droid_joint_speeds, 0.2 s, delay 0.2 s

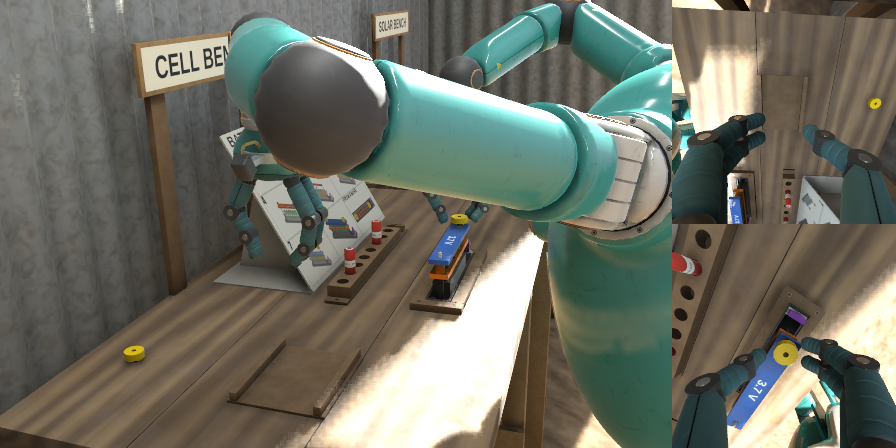R joints 123 68 -96 126 -76 73 29, 385 -143 952, 0 0 -100, -64 -77 0, 38, tips 0 -28 145, 12 26 146, -12 27 146. L joints 115 102 -79 121 -68 93 61, 382 337 1042, 0 0 -100, 96 27 0, 41, tips 0 29 145, 12 -28 147, -12 -28 147. Torso joints 437. Base. Camera -141 905 1322, 58 -76 -31, -80 -59 -4

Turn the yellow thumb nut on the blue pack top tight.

[-0.17, 0.02, 0.21, 0.02, -0.05, 0.11, -1.92, 0.70, 0.000, 0.000, 0.000, 0.000, 0.000, 0.000, 0.000, 0.000, 0.000, 0.00, 0.00, 0.00, 0.00, 0.00, 0.00, 0.00, 0.68, 0.000, 0.000, 0.000, 0.000, 0.000, 0.000, 0.000, 0.000, 0.000, -0.001, 0.000, 0.000, 0.00]
